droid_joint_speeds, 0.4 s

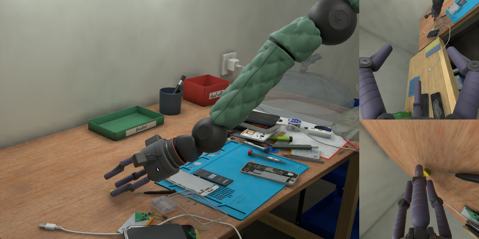R joints 46 28 82 18 29 -23 54, 540 -668 29, 52 -65 -56, -34 44 -83, 34. L joints 16 19 33 110 81 62 -8, 456 29 280, 26 -95 -18, -91 -17 -38, 102. Torso joints 251. Camera 1168 79 564, -69 -62 -36, -68 73 5

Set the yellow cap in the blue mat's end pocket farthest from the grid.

[0.00, 0.05, -0.03, -0.02, -0.01, 0.00, 0.01, 0.67, 0.00, 0.00, 0.00, 0.00, 0.00, 0.00, 0.00, 0.00, 0.000]
